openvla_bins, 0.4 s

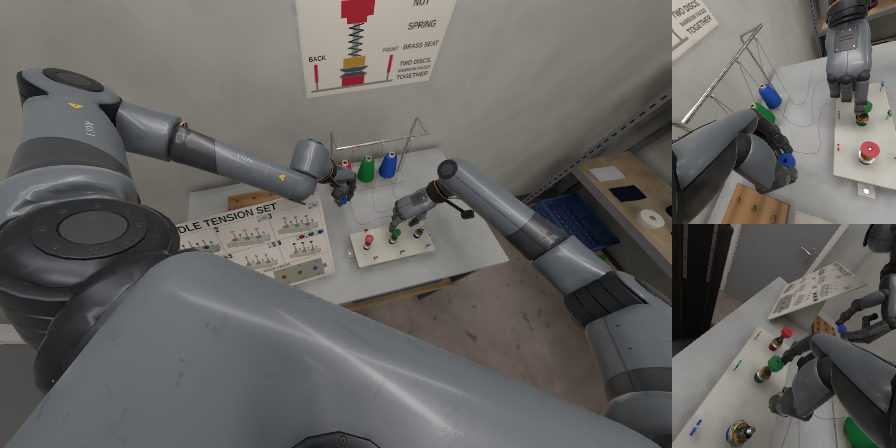R 214 2 718, -1 48 88, -99 13 -8, 28, tips 17 21 124, 27 87 125, 6 44 75, -13 40 67. L 23 -76 684, 2 63 78, -60 63 -49, 17, tips 17 -27 123, 25 -61 125, 6 -62 125, -14 -43 56. Base. Head 22 62. Camera 741, 0 -47 -88

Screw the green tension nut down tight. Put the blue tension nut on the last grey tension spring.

127 150 117 128 128 128 40 128 128 128 127 119 126 128 128 128 128 128 128 130 128 128 128 128 128 6 128 128 128 128 128 128 128 128 128 128 128 128 128 128 128 128 128
